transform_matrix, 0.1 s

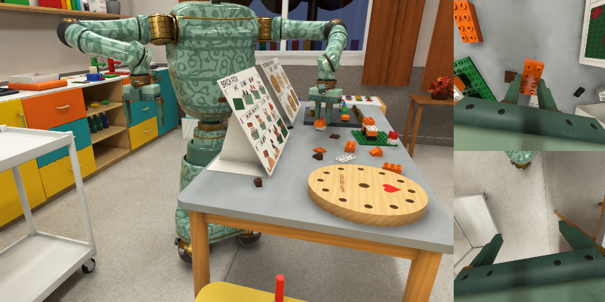R 334 -388 852, -1 0 -100, 68 74 0, 110. L 504 245 809, 0 0 -100, -92 -38 0, 30. Base. Camera 1338 -593 1110, -83 43 -35, 46 89 -1
right matrix: -0.736 0.677 -0.007 0.334 0.677 0.736 0.003 -0.388 0.008 -0.002 -1.000 0.852; gripper: 0.110
left matrix: 0.383 -0.924 -0.003 0.504 -0.924 -0.383 0.001 0.245 -0.002 0.002 -1.000 0.809; gripper: 0.030
base: 0.000 0.000 0.000

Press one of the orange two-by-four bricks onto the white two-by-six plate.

right matrix: -0.736 0.677 -0.008 0.334 0.677 0.736 0.003 -0.388 0.008 -0.003 -1.000 0.852
left matrix: 0.507 -0.862 -0.003 0.537 -0.862 -0.507 0.001 0.279 -0.002 0.003 -1.000 0.824; gripper: 0.000
